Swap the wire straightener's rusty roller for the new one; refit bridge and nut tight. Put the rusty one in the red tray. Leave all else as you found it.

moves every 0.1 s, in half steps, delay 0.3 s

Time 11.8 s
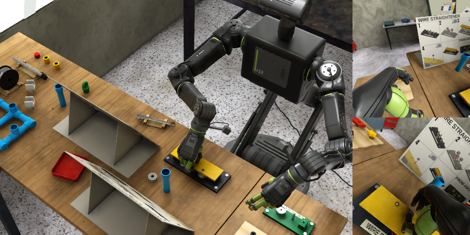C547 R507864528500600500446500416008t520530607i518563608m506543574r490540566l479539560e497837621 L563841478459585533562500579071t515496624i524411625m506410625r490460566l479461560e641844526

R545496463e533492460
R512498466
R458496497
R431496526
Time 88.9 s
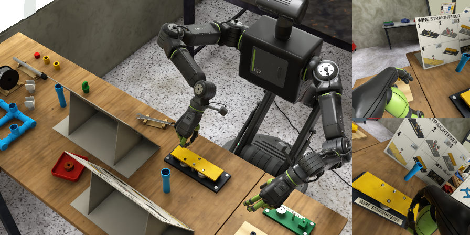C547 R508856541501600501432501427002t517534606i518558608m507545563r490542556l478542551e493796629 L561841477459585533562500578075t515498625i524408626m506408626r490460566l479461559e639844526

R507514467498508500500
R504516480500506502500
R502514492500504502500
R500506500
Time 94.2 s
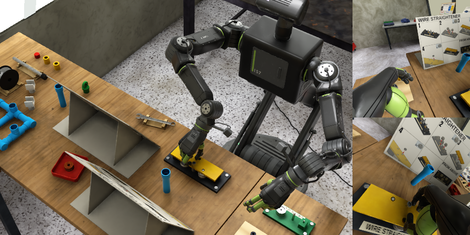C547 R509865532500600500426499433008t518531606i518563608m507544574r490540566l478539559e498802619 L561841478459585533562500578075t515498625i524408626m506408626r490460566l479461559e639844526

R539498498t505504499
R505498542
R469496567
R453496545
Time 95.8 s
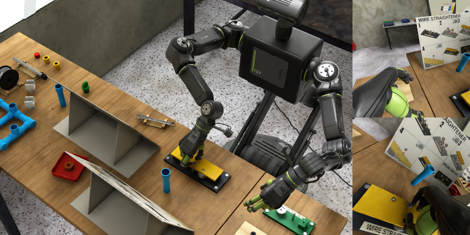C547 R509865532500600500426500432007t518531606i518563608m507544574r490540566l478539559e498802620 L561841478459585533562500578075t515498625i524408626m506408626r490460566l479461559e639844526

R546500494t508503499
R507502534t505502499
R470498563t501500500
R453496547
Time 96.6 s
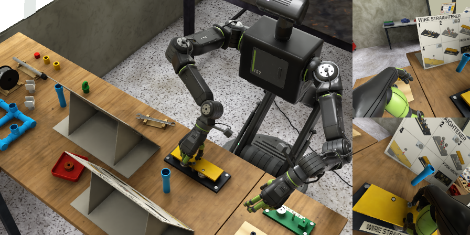C547 R508865532500600500426500433007t518531607i518563608m507544574r490540566l478539559e498802620 L561841478459585533562500578075t515498625i524408626m506408626r490460566l479461559e639844526

R542498497t505505498
R505500542t501502499
R468496569
R465496556
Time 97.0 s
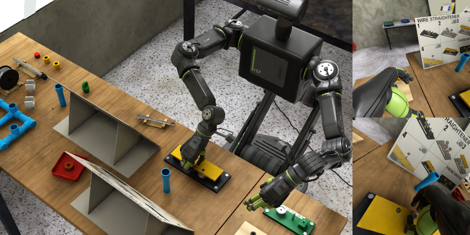C547 R514865524500600500426500432008t517530607i518563608m507544574r490540566l478539559e504803613 L562841477459585533562500578075t515498625i524408626m506408626r490460566l479461559e639844526

R465500539
Ri498494498
hold
Ri497492497
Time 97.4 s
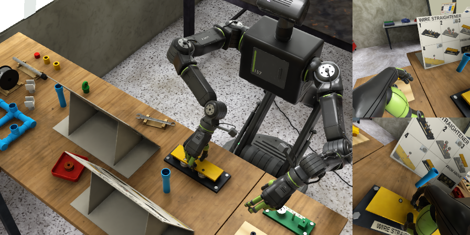C547 R516865530500600499429499430009t518532606i520567609m507544574r490540566l478539559e498801619 L563842476458585533562500579075t515498625i524408626m506408626r490460566l479461559e640844526

Ri497491496
R459504530i497490495
R431504536503516503500i497489495
R404504538505522503500i497488495
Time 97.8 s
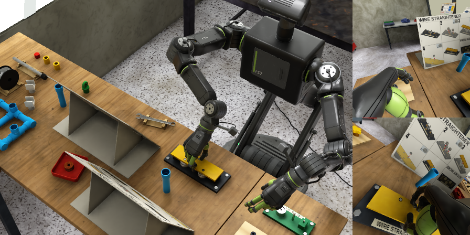C547 R516865530501600499430500429010t518531606i521568610m507544574r490540566l478539559e498801619 L562841477458585533562500578075t515498625i524408626m506408626r490460566l479461559e639844526

R496496509498500500500t500498500i497491495 B500500500
Ri497491494
Ri499493495
hold
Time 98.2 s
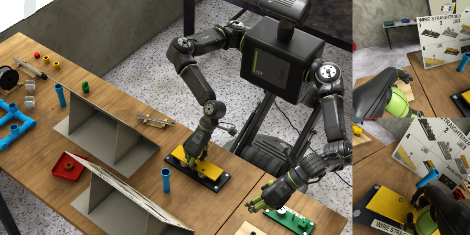C547 R515865530501600499431500428009t518531606i519566609m507544574r490540566l478539559e498802619 L562841477458585533562500578075t515498625i524408626m506408626r490460566l479461559e639844526

Ri499497498
R498498502i497502502
R503498497i498506503
R502492498i499506503
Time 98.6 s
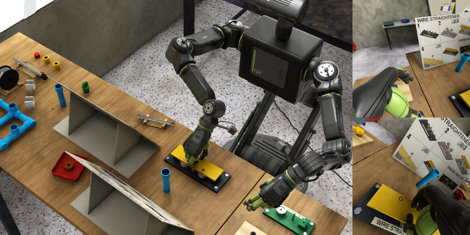C547 R514864532501600498431499428006t518530606i519558604m507544574r490540566l478539559e498802620 L561841478459585533562500578075t515498625i524408626m506408626r490460566l479461559e639844526

R500488500i499506503
R491484502
R485484503502500500500
R482490500
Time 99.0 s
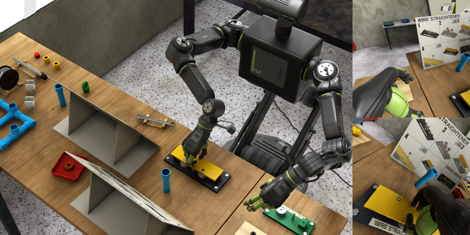C547 R515863531501600498430499428010t518530606i518564607m507544574r490540566l478539559e499801619 L562841477458585533562500578075t515498625i524408626m506408626r490460566l479461559e639844526

R482498498502500500500
R484500499i500499500
R487500501
hold
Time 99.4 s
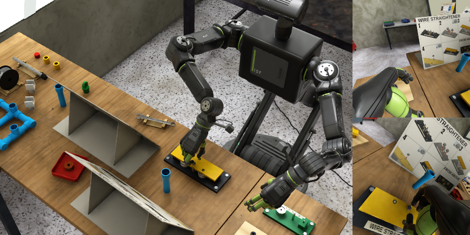C547 R512862530501600499430500428010t518530606i518565608m507544574r490540566l478539559e498801619 L562841477458585533562500578075t515498625i524408626m506408626r490460566l479461559e639844526

hold
hold
R497498503500496502500t500502500i500498500
R495498505502490502500t500502499i500498499
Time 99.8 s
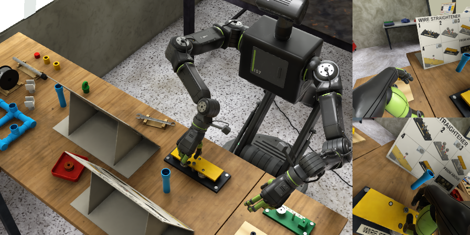C547 R510862530501600500430500428010t518529606i518565608m507544574r490540566l478539559e498801619 L562841477458585533562500578075t515498625i524408626m506408626r490460566l479461559e639844526

R492500508500486500500t500501500i500499500
R490504510500484500500t500502499i501498499
R490508510500486502500t500499500i500500501
R492510507500490500500t500500501i499500500
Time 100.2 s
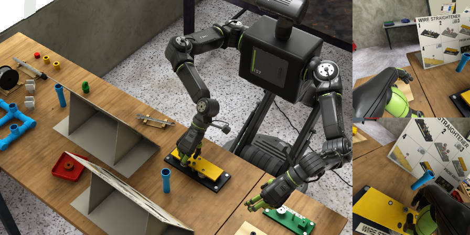C547 R509862530500600501434500425008t518531606i518563608m507544574r490540566l478539559e497802621 L562841477458585533562500578075t515498625i524408626m506408626r490460566l479461559e639844526

R492508498500494500500i500501500
R496504489
R525502469
R551500456
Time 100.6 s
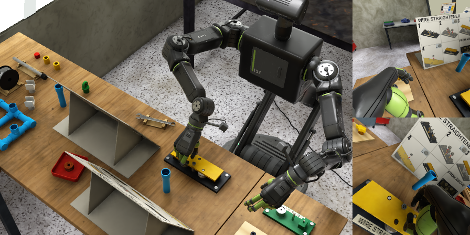C547 R507864531500600501441500419007t518531606i518563608m507544574r490540566l478539559e494803623 L562841477458585533562500578075t515498625i524408626m506408626r490460566l479461559e639844526

R553498481
R545500508t507502498
R494500538t506501498
R452496553t502500499
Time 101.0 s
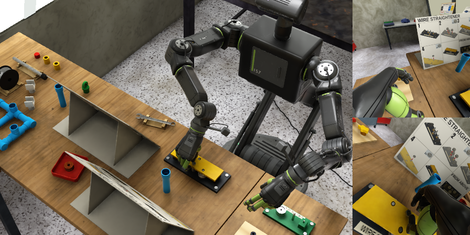C547 R511865526499600501441500419009t508530608i518563608m507544574r490540566l478539559e500804617 L561841478459585533562500578075t515498625i524408626m506408626r490460566l479461559e639844526

R447496527t501500500
R464498496i500495499
R513496462i500498500
R552498450
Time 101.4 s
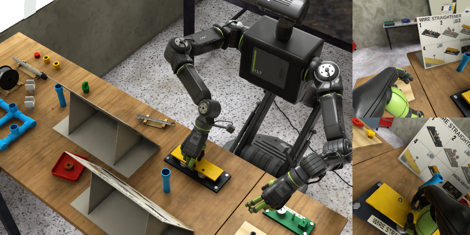C547 R510865531499600501442500419008t518531606i518565608m507544574r490540566l478539559e494803623 L563841476458585533562500579075t515498625i524408626m506408626r490460566l479461559e640844526

R554500477
R537498510t505503498
R486498544t502501500
R449496554t501500500
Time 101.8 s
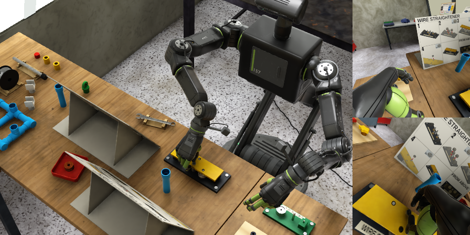C547 R514865525500600501442500419008t516530607i518562608m507544574r490540566l478539559e500804616 L562841478459585533562500578075t515498625i524408626m506408626r490460566l479461559e639844526

R446498529
R446502502
R508498465i499498499
R550498450
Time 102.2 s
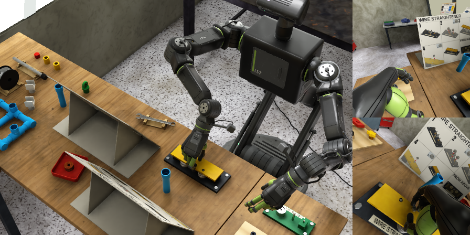C547 R512865530499600500443500418009t518531606i519567609m507544574r490540566l478539559e494803623 L563841476458585533562500579075t515498625i524408626m506408626r490460566l479461559e640844526

R556498478
R537496508t505503498e504488501
R489498543t501501499e477484530
R453496557
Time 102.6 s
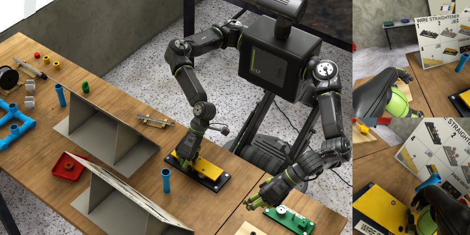C547 R514865526500600501442500419008t517530607i518562608m507544574r490540566l478539559e500805616 L562841478459585533562500578075t515498625i524408626m506408626r490460566l479461559e639844526

R458498544
hold
hold
hold
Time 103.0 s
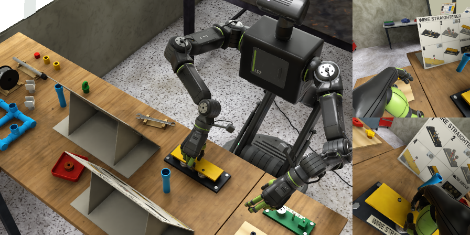C547 R510865532499600501442500419008t517531606i517564608m507544574r490540566l478539559e494802624 L562841477458585533562500579075t515498625i524408626m506408626r490460566l479461559e639844526

hold
hold
R488498489
R484498472
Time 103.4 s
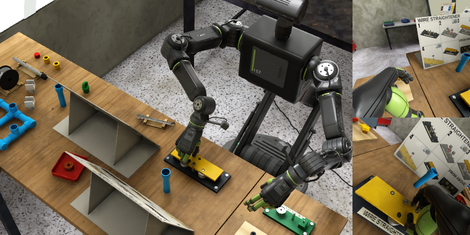C547 R509865534499600501442500419007t517531606i518563608m507544574r490540566l478539559e494802624 L562841477458585533562500578075t515498625i524408626m506408626r490460566l479461559e639844526

R516498456
R548498451
R552498479t502501500
R541500507t507503498
